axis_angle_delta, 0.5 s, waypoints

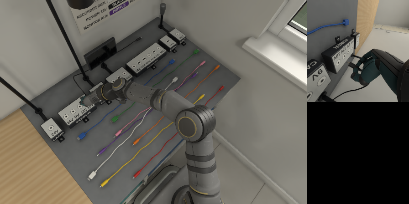R 664 16 903, 78 -2 -62, 2 100 -1, 1, tips 15 29 91, 15 47 92, 6 38 52. Base. Camera 205 105 1655, 29 -34 -90, -70 -72 5

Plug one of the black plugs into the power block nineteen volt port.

position: 0.9 -0.1 -1.7; rotation: 0.23 -0.38 0.89 1.8; gripper: 0.0; thumb: 0.0 1.1 -0.6; index: 0.2 -1.1 -0.7; middle: 0.0 0.0 0.1
base: 0.0 0.0 0.0
